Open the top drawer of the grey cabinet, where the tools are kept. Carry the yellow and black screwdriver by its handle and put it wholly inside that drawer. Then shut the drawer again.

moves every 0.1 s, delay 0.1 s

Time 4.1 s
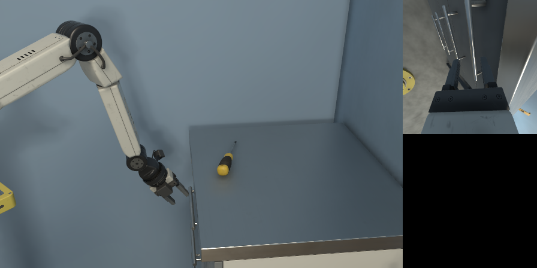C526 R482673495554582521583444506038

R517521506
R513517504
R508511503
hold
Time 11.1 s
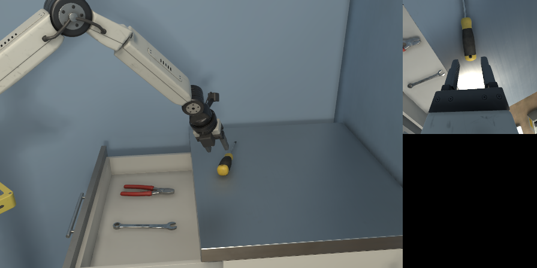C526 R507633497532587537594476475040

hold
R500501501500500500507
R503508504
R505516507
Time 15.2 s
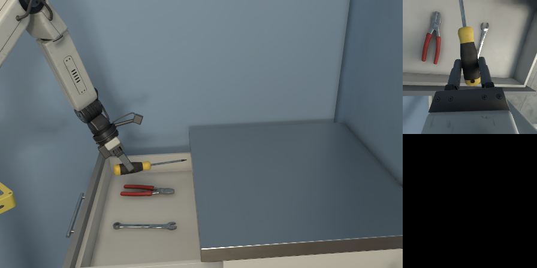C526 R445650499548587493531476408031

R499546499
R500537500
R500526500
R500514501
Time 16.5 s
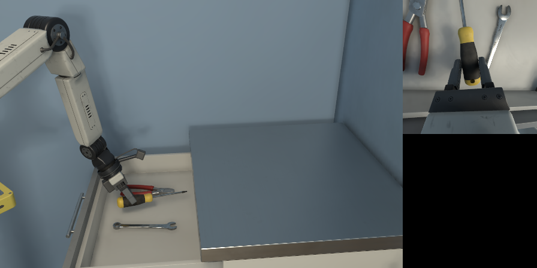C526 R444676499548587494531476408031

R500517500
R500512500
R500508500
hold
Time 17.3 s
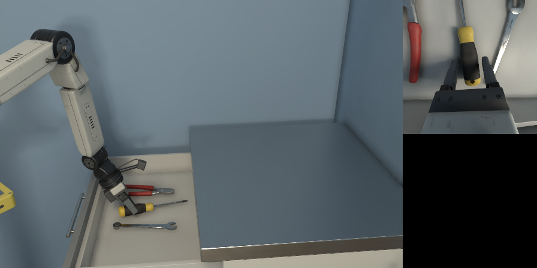C526 R444684499548587494531476408043

hold
R499498500
R496491500
R493481501
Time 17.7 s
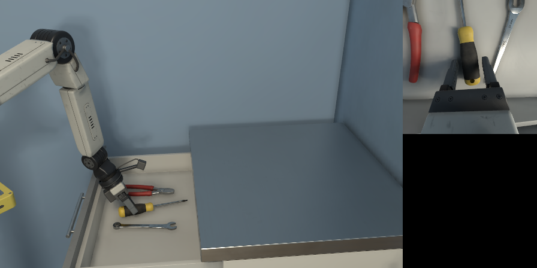C526 R444683499548587494531476408043

R494466501
R496454500
R496450500499498500500
R495453499498495500500
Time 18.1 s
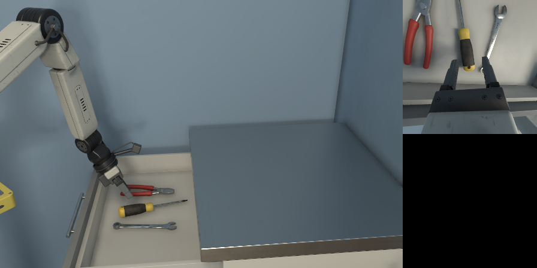C526 R442667499548587494531476408043

R489464497496491500500
R483476495494487499500
R479488494494483499500
R478495494494482500500
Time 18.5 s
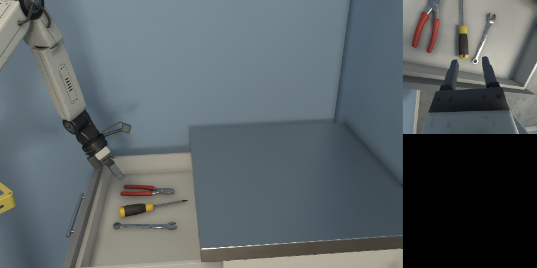C526 R436653498550587496545470416043

R478499495494482500500
R478500495494482500500
R478501495494482500500
R478501495494482500500
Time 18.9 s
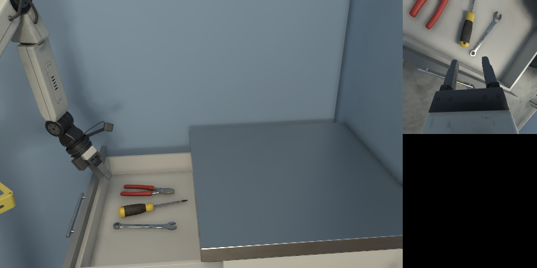C526 R426653496550587502566464434043

R478500494495482500500
R478500494495482500500
R478500495495482500500
R478500495495482500500
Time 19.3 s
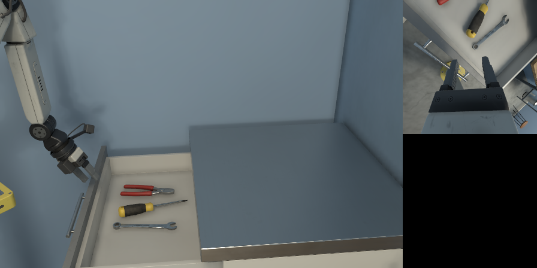C526 R417653494549587509580459457043

R478500495495482501500
R478501494495481501500
R478503495495481500500
R479506495496482500500
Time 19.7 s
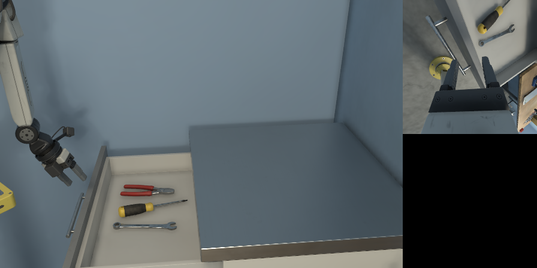C526 R407653491545588515589457484043

R482516496496485501500
R485528497497488501500
R492539499499493500500
R499545500500497500500
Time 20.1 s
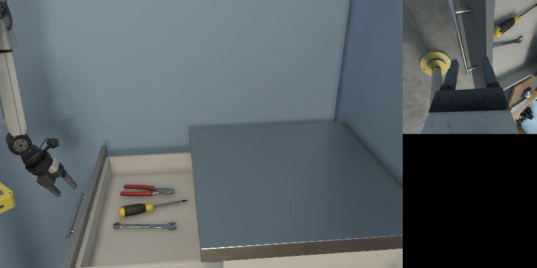C526 R400662490541589520590458505043

R504543502
R507536503
R508527504
R508519504
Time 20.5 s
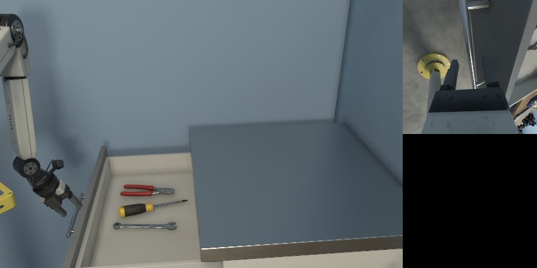C526 R402679491540589520590458506043

R505510502
hold
R500500501
hold
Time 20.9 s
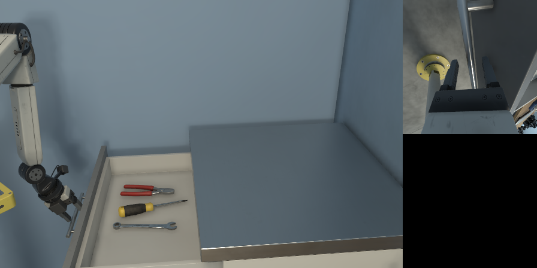C526 R404683492540589520590458506043

R500500500500500500460
R500500500500500500460
R500500500500500500467
hold
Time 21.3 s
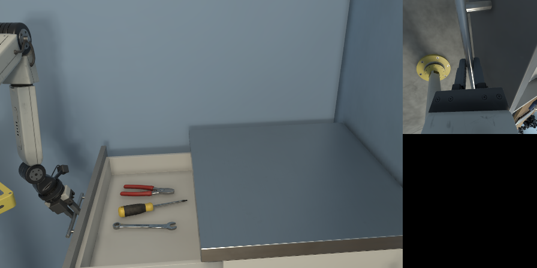C526 R404683492541589520590458506011

R501501500
R508501500
R519501501500500499500
R533501503500500498500
R542501503500500497500
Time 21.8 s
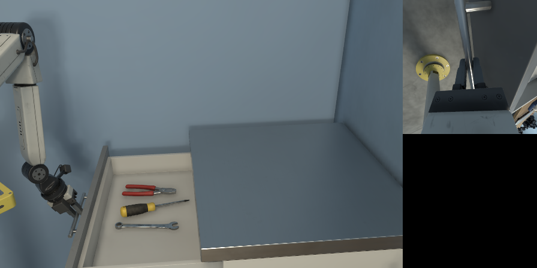C526 R407683492541589520590458506012

R547501504500501497500
R548501504500501497500
R548501504500501497500
R548501504500500496500
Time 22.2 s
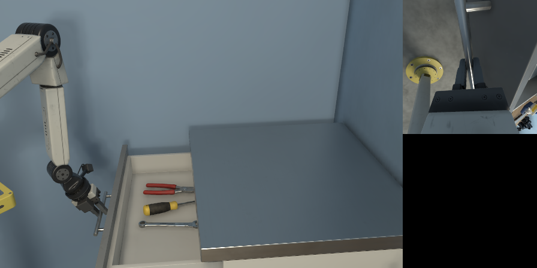C526 R425683493543588520589455506012

R548500504500500496500
R548500504501500497500
R548500504501500497500
R547500504500501497500
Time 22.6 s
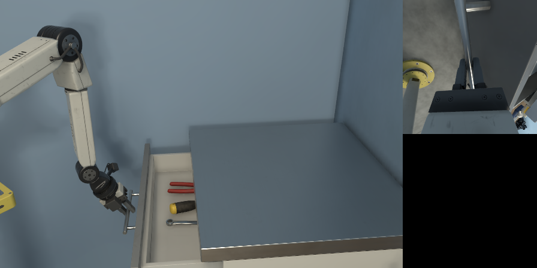C526 R445683495547586521587451506012

R546500504500501497500
R547500504501500497500
R547500504501500496500
R546500503
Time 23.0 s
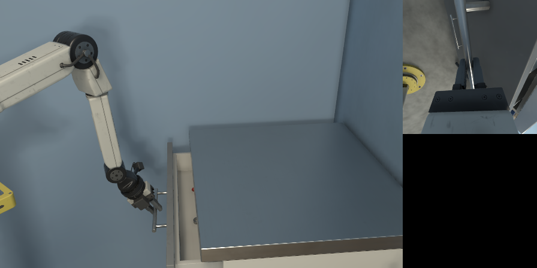C526 R465683496550584521585448506012

R543500503500500497500
R540500503
R530500502500501498500
R520500501
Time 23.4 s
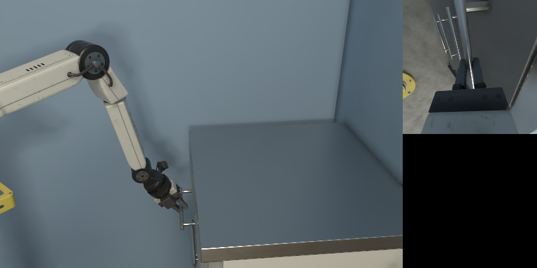C526 R483682497552582521584445506012

R511500500500500499500
R505500500
hold
hold
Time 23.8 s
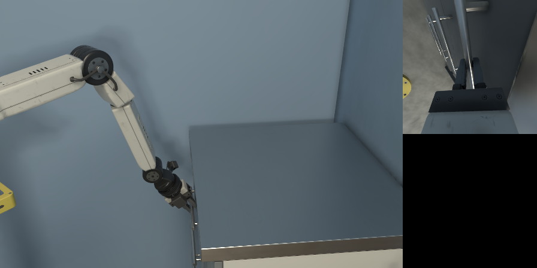C526 R489683497553582521583445506012

R506500500500500499528
hold
hold
hold
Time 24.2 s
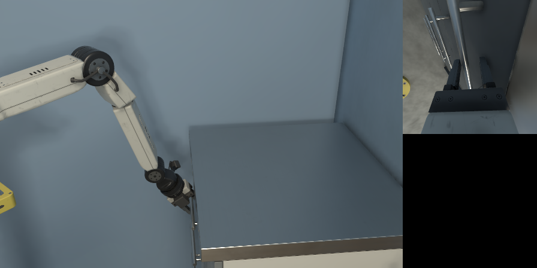C526 R490682497554582521583444506039

R500499500
R495494499
R489487497
R479480495
R474474493
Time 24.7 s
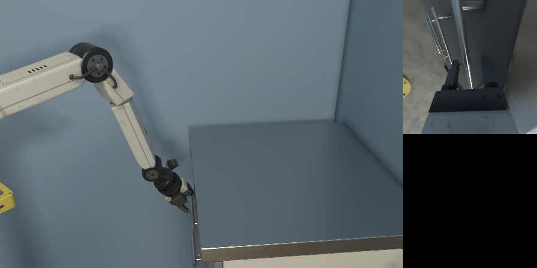C526 R488680497554582521583444506040

R470471491
R469470491
R469470491
R471473492
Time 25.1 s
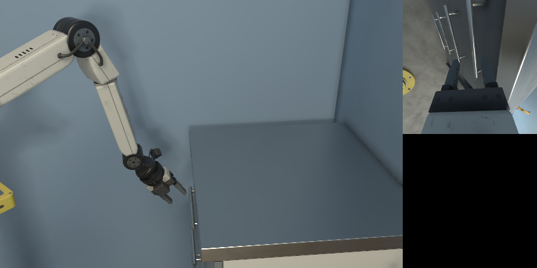C526 R476668493554581521582444506040

R478479494
R485486496
R493493498
R498498499
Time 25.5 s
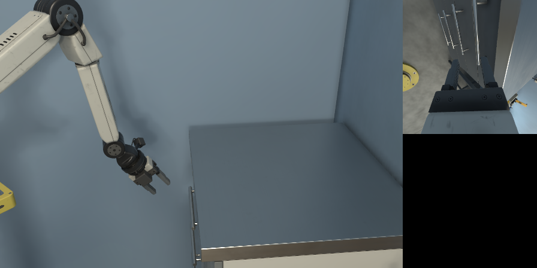C526 R466659491554582521583444506040

hold
hold
hold
hold
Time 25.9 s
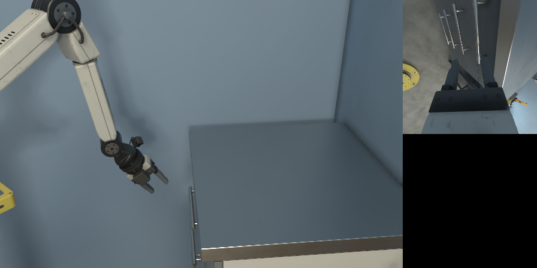C526 R466658491554582521583444506040

hold
hold
hold
hold
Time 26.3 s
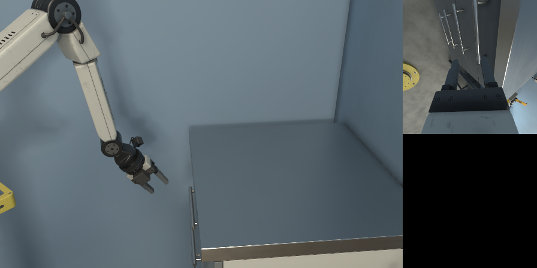C526 R466658491554582521583444506040

done
